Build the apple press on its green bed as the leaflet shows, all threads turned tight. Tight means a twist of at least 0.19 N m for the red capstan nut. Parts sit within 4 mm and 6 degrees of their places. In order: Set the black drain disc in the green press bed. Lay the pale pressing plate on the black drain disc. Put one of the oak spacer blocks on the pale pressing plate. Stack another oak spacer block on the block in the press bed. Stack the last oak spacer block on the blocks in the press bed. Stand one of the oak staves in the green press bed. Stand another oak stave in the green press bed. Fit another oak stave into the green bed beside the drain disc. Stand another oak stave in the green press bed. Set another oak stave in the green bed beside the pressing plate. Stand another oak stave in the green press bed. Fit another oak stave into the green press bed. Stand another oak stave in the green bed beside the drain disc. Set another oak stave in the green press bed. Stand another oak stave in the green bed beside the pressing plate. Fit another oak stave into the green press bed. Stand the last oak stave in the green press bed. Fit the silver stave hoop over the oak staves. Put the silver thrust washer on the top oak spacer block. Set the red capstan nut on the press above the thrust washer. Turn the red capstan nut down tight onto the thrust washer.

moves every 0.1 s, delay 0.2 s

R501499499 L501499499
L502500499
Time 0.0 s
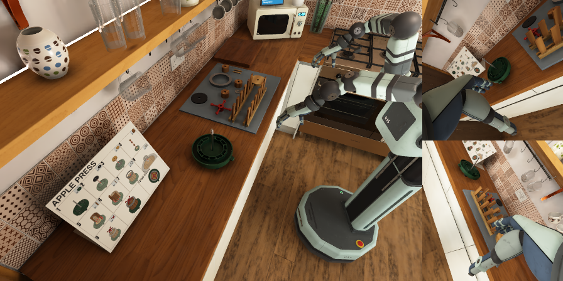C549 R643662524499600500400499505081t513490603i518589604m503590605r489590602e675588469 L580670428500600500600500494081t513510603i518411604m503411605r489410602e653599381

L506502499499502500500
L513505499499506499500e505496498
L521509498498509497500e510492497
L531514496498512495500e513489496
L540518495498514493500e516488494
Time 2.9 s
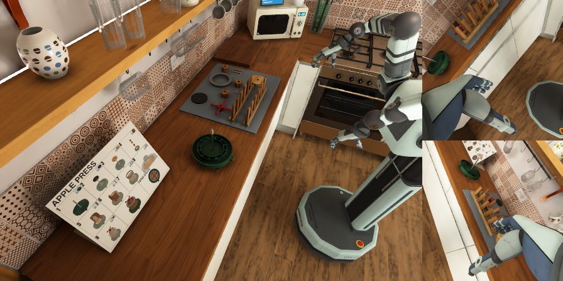C549 R643662524499600500400499505081t513490603i518589604m503590605r489590602e675588469 L644691414539592492577463449081t513510603i518411604m503411605r489410602e678584371

B526490515
B535486521
B544484526
B550481530
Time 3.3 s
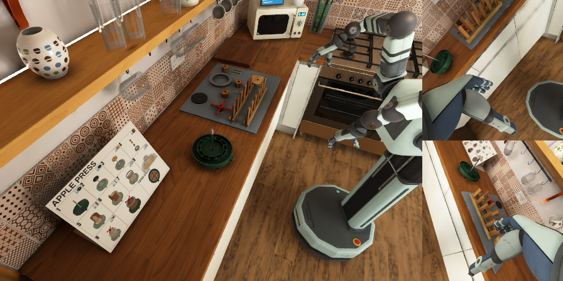C549 R631661524499600500400499501081t513490603i518589604m503590605r489590602e664588472 L637691415539592494579463451081t513510603i518411604m503411605r489410602e671585374

B555480532
B556479534
B557479534
B555480533
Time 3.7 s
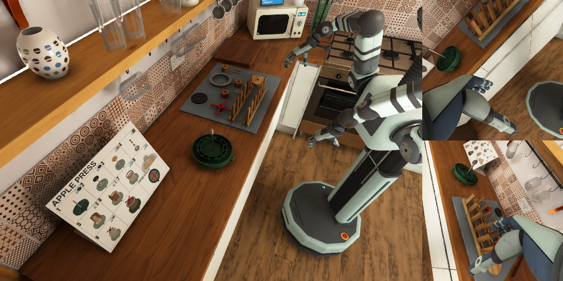C549 R599662525499600500400499492081t513490603i518589604m503590605r489590602e638588475 L615691417540592497583462459081t513510603i518411604m503411605r489410602e654585379

B551481530
B545483527
B537486523
B528489517
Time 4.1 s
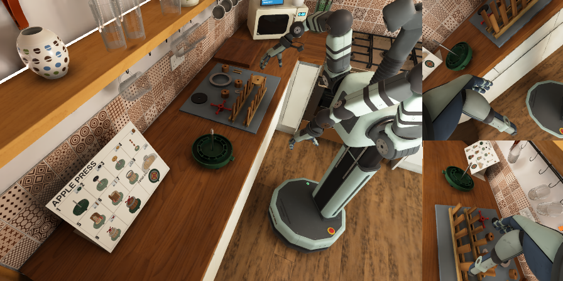C549 R569662523500600500401500483081t513490603i518589604m503590605r489590602e613588476 L594692416540592501586462467081t513510603i518411604m503411605r489410602e638584382

B517493511
R505498499 B507497505
hold
hold
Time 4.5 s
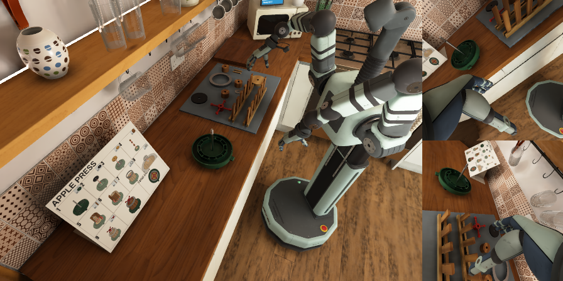C549 R557662521500600500402500479081t513490603i518589604m503590605r489590602e603588476 L586692415540592502588462470081t513510603i518411604m503411605r489410602e632584382

hold
hold
hold
hold
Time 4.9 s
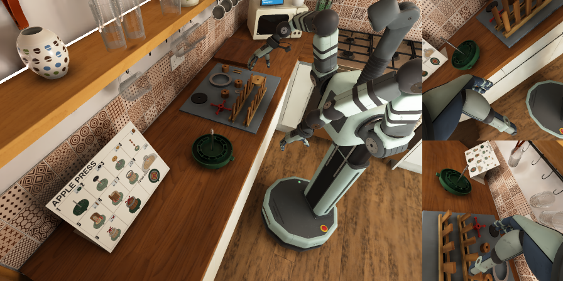C549 R559661520499600500402499479081t513490603i518589604m503590605r489590602e603588476 L588691415540592502588463470081t513510603i518411604m503411605r489410602e631584382

hold
hold
hold
hold
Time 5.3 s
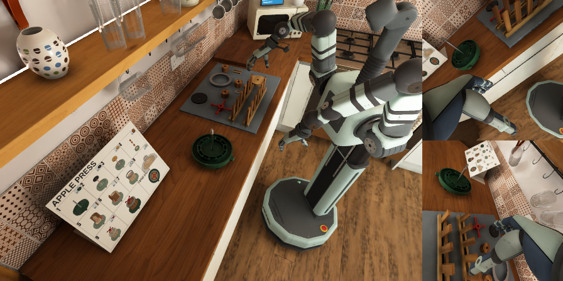C549 R558662521499600500402499479081t513490603i518589604m503590605r489590602e603588476 L587691415540592502588462470081t513510603i518411604m503411605r489410602e631584382

R489508507
R478518515501501500500
R469526523502502501500
R464529527502502501500
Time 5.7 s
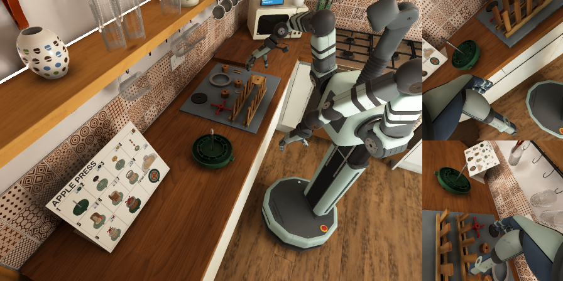C549 R554665523500600500402500480081t513490603i518589604m503590605r489590602e599590480 L587691415540592502588463470081t513510603i518411604m503411605r489410602e631584382

R462530527502502501500
R463530526502502501500
R462530523503502501500
R460530520503502501500
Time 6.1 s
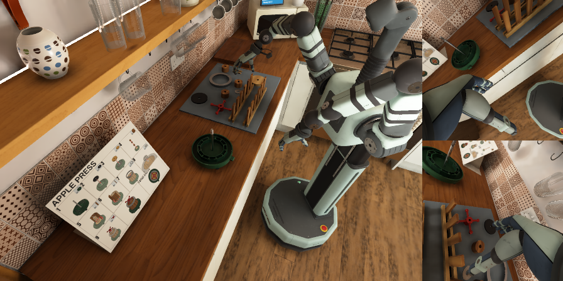C549 R538678535499600503402499483081t513490603i518589604m503590605r489590602e585597492 L587691415540592502588463470081t513510603i518411604m503411605r489410602e631584382

R458531516503502502500e471530516
R457531513502502502500e472532514
R456531509502502501500
R455530505502503501500
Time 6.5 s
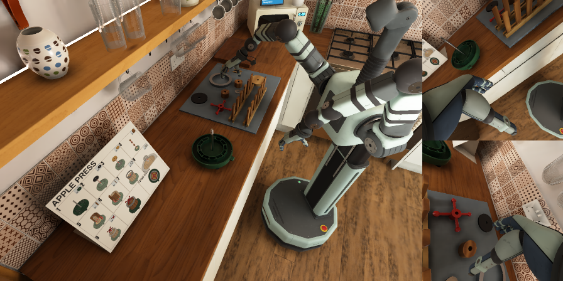C549 R521691543498600506401499485081t513490603i518589604m503590605r489590602e574608500 L587691415540592502588463470081t513510603i518411604m503411605r489410602e631584382

R454530500503503502500
R454530497503502502500
R454530495503502501500
R454530494502502501500
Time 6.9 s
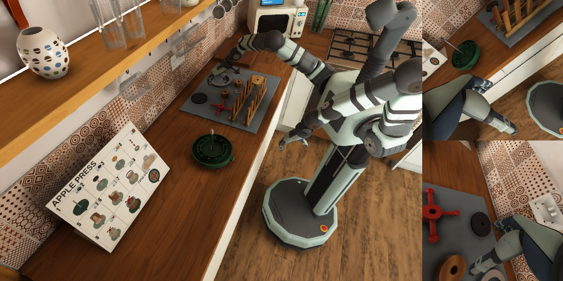C549 R501704544497600509401498489081t513490603i518589604m503590605r489590602e565622504 L587691415540592502588463470081t513510603i518411604m503411605r489410602e631584382

R457528494502502501500
R463526495502502501500
R476522496
R489518497501500501500
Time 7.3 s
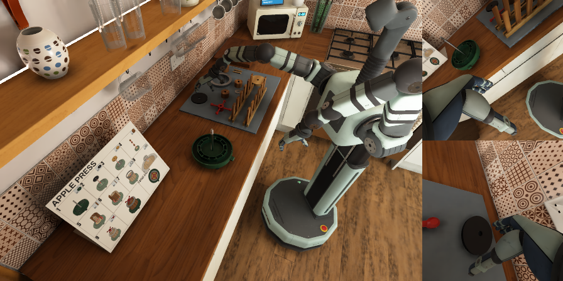C549 R483716543497599511400498491081t513490603i518589604m503590605r489590602e560638508 L587691415540592502588463470081t513510603i518411604m503411605r489410602e631584382

R498510498
hold
hold
hold
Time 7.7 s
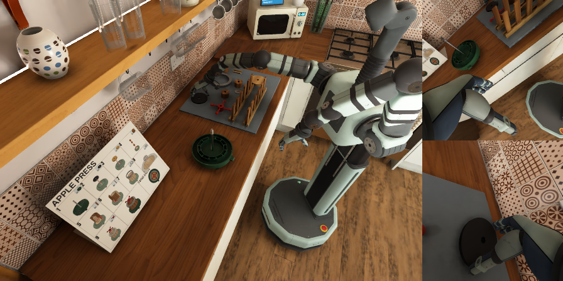C549 R480722543496599512400497492081t513490603i518589604m503590605r489590602e559644510 L587691415540592502588463470081t513510603i518411604m503411605r489410602e632584382

hold
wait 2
R503497499
R503497498
hold
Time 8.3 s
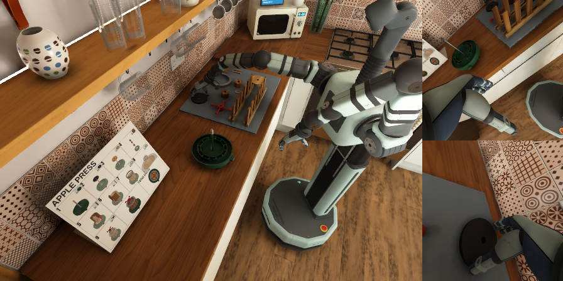C549 R480722543496599512400497491081t513490603i518589604m503590605r489590602e560644510 L587691415540592502588462470081t513510603i518411604m503411605r489410602e631584382

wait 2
Rt500499500i500501500
Rt500494498i500507497m500504498r500502499
Rt498487493i500515491m500511494r500508496
Rt499483489i500517489m500517489r500515491
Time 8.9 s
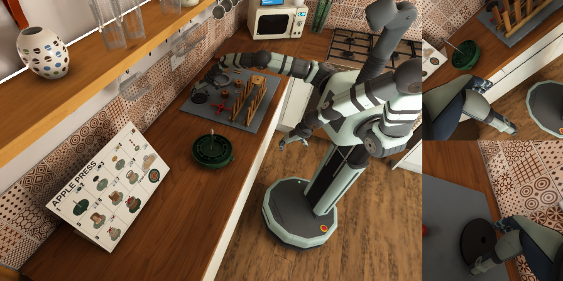C549 R480721542496599512400497491081t512489603i518589604m503590605r489590602e559643509 L587691415540592502588462470081t513510603i518411604m503411605r489410602e631584382

Rt500485488i500514489m500517488r500516489
Ri500511491
Ri500507493r500507494
Rt501498498i500503496m500502498r500504496
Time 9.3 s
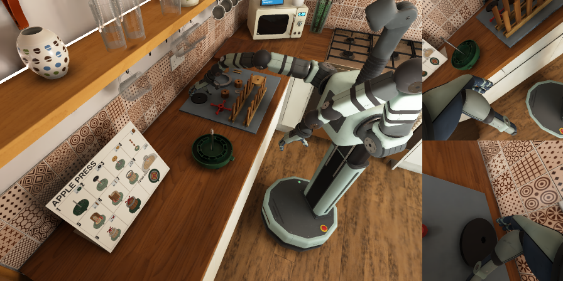C549 R480721542496599512400497491081t512472592i518606595m503607594r489605593e559643509 L587691415540592502588463470081t513510603i518411604m503411605r489410602e631584382

Rr500503497
R500501499t500502502i500492505m500496503r500495504
R497506499t500504504i500495504m500495504r500496504
R495509500i500496504m500495504r500495504
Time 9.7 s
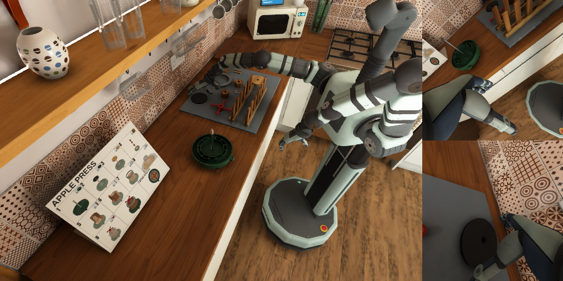C549 R480721542496599512400497491081t513469589i518610590m503611591r489610588e559644509 L587691415540592502588463470081t513510603i518411604m503411605r489410602e631584382

R496509500t500503503i500496503m500495504r500495504
R498508500t500502502i500496503m500496503r500496503
R500507499t500502501
R502505499t500503502m500498501
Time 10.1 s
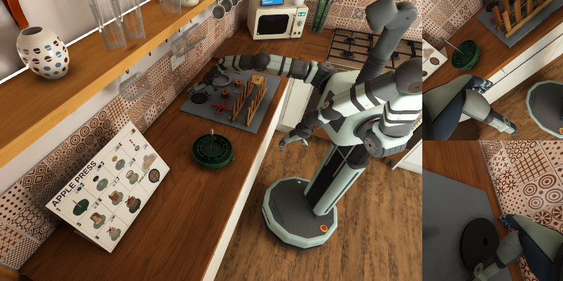C549 R478725543496599512400497491081t513473594i518603595m503604596r489604594e559649512 L587691415540592502588462470081t513510603i518411604m503411605r489410602e631584382

R502502498t500501500
Rt500506503i500495502m500497501
Rt500501500i500500501m500500501
Rt500502501i500499501m500499500
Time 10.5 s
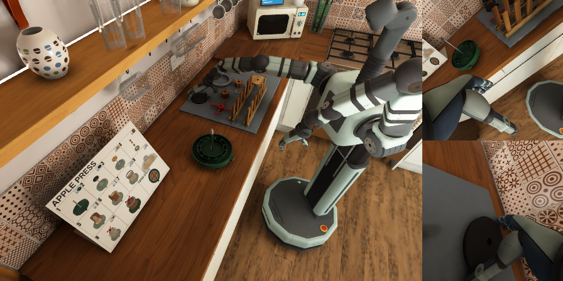C549 R477727542496599512400497492081t513476595i518601597m503602598r489602595e559651512 L587691415540592502588463470081t513510603i518411604m503411605r489410602e631584382

Rt500502501i500499500m500499500r500494504
Rt500503502i500496501
Rt500503502m500499501
hold
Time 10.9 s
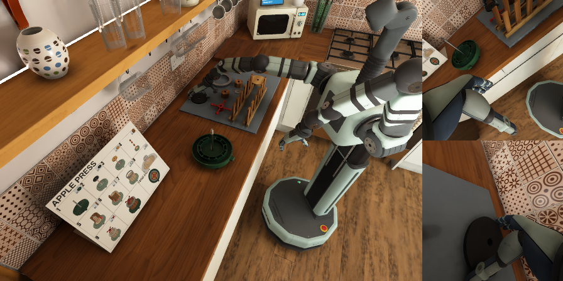C549 R477727542496599512400497492081t513479596i517598598m503600598r489600597e559651512 L587691415540592502588463470081t513510603i518411604m503411605r489410602e631584382

Rt500502501i500499501m500499501r500499501
Rt500503501i500498501m500498501r500498501
Ri500498501m500498501r500497501
Rt500504502i500497502m500497502r500497501
